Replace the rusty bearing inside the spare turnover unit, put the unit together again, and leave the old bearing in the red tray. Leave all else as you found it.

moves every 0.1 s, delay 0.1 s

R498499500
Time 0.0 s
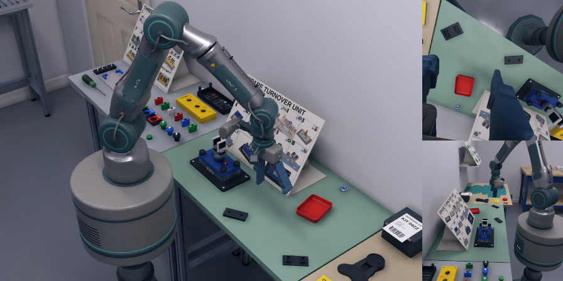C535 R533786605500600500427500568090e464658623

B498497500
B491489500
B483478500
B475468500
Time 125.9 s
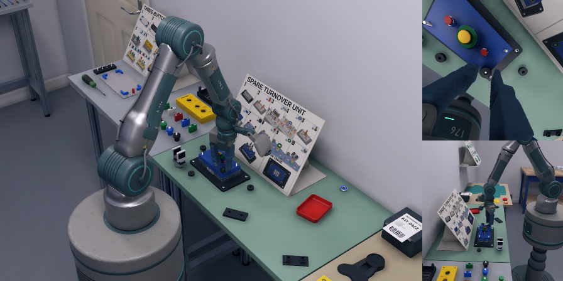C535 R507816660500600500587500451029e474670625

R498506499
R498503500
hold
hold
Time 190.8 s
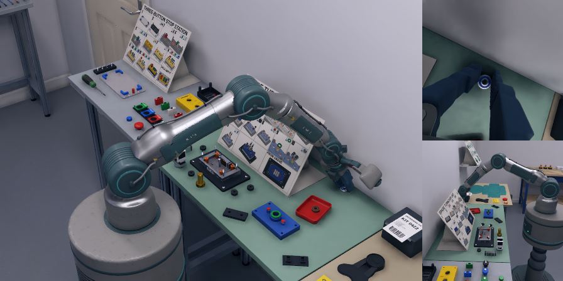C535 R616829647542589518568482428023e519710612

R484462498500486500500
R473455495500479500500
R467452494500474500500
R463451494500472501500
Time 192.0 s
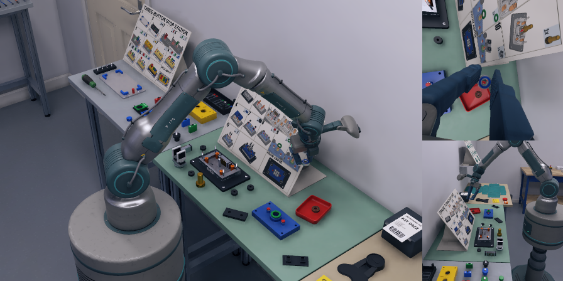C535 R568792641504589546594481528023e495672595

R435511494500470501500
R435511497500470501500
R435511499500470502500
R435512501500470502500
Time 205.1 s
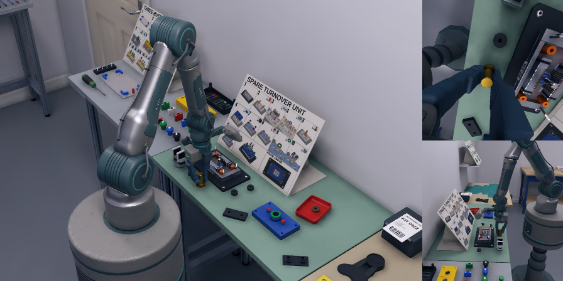C535 R485827660500600500582500557019e467673634

R502482503
R508473509
R516470518
R523472526
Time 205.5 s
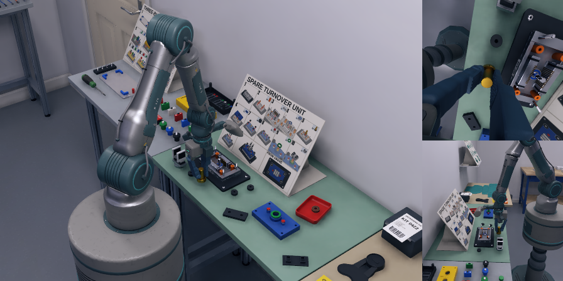C535 R487819663500600500582500557019e465668629

R528475531
R528482532
R526489529
R518495521
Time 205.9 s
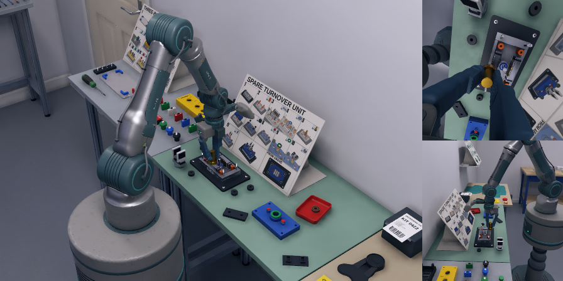C535 R499810677500600499582501557019e467670631

R508497509
R501498501
hold
hold
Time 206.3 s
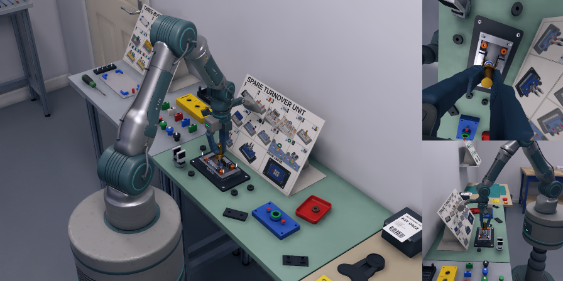C535 R503810681500600500582500557019e468671632

R500503499
R499508499
R499510499
R499509499
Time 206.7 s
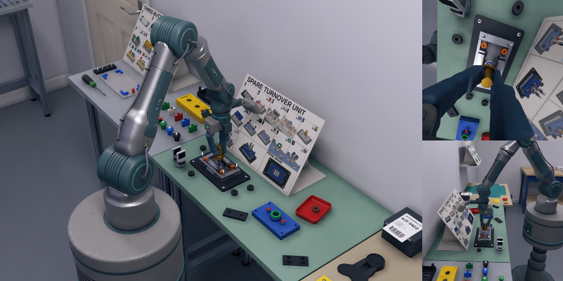C535 R502812681500600500582500557019e469673634

R499511499
R499514499
R500512499
R500507499
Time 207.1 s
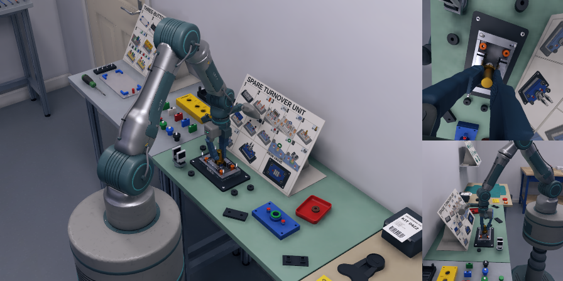C535 R502818681500600500582500557019e471676636

R499503499
hold
hold
R500500499500500501511
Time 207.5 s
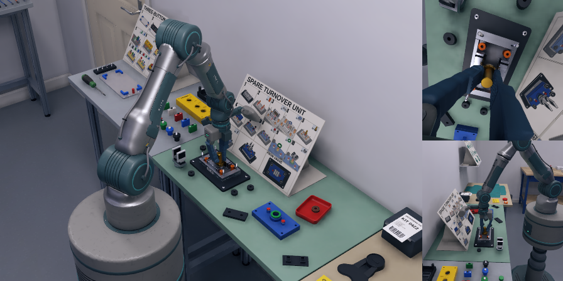C535 R502820681500600500582500557019e471676637

hold
hold
R499499499
R499489499
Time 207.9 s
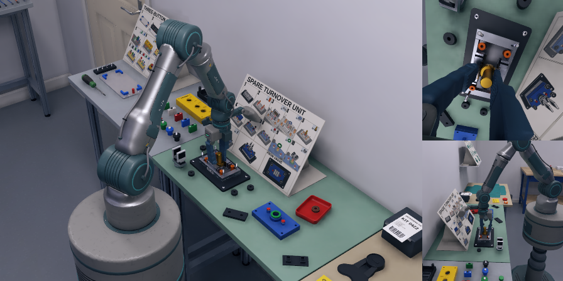C535 R503820681500600500582501557030e472677637

R500474500
R502463498
R505462494500500499500
R512473483
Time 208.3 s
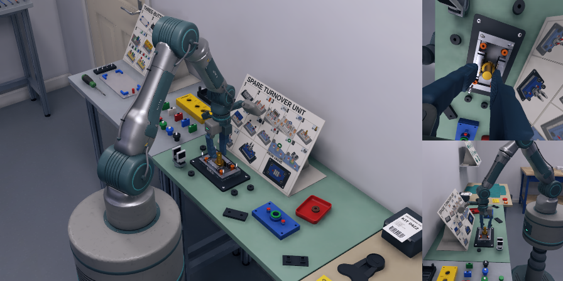C535 R503809680500600500582500557030e467670630

R521489469501500499500
R528500458
R531505453
R533507452500500499500
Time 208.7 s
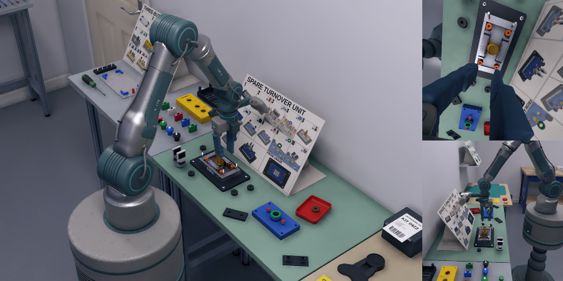C535 R513805667501600501582498557030e472667621

R533508452501500498500
R532508452
R532507452500500498500
R532508452500500498500
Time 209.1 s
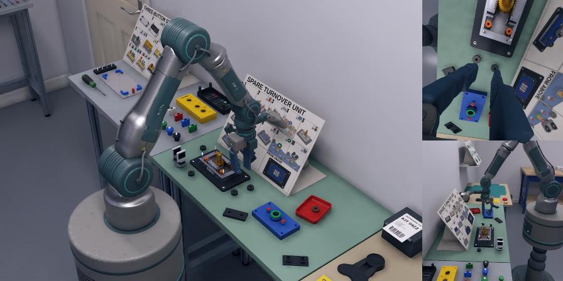C535 R527809646502600503582497557030e480667612

R533508452500500498500
R533508452500500498500
R533507452500500498500
R530509455500500498500
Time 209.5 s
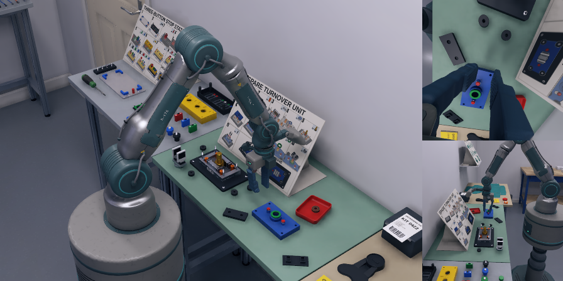C535 R541812626504600504582494557030e490670602

R526513461500500498500
R518512473
R508506487
hold
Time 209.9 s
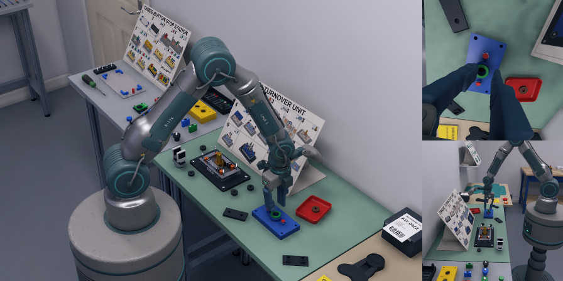C535 R552817611505600505582493557030e496674596

hold
hold
hold
hold
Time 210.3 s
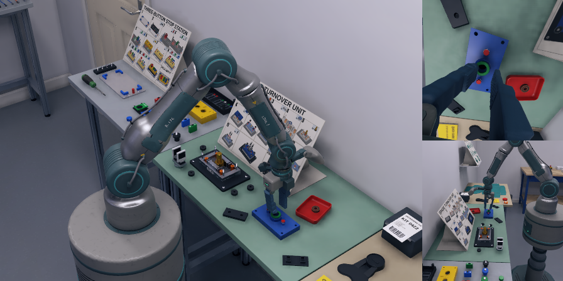C535 R551817611506600504582493557030e496674596

R498499501
hold
hold
hold
R498502500500500500517
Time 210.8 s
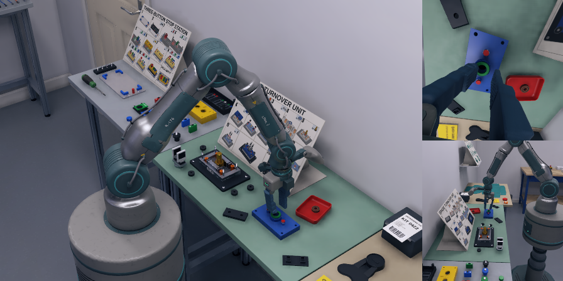C535 R551817611506600504582493557030e496674596

R498505500
R498507500
R498507500
R498512500
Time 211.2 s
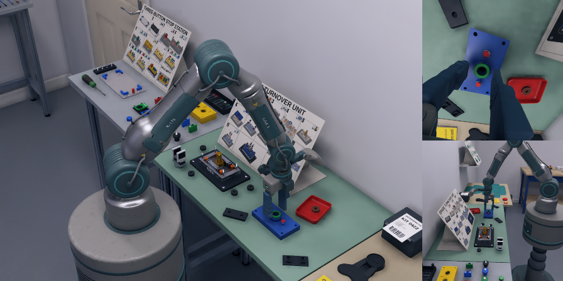C535 R551821611506600504582493557047e498675597

R499516500
R498514500
R497508499
hold
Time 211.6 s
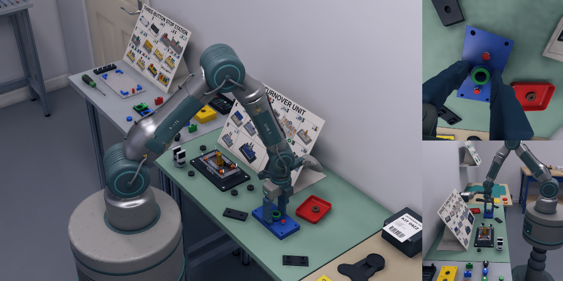C535 R551827611506600504582493557047e502679597

R498499499
hold
hold
R499499500500500499460
R499499500500500499460
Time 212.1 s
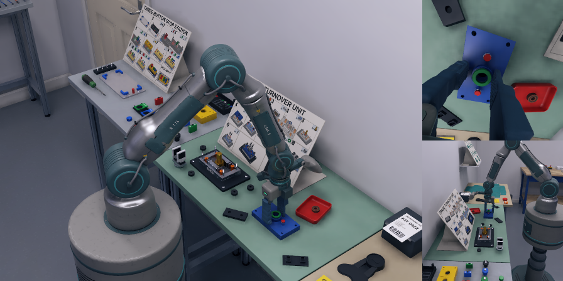C535 R550827611506600504582492557047e502679597

R499499500500500500460
R499499500500500500460
R499499500500500500490
R499499500500500500490
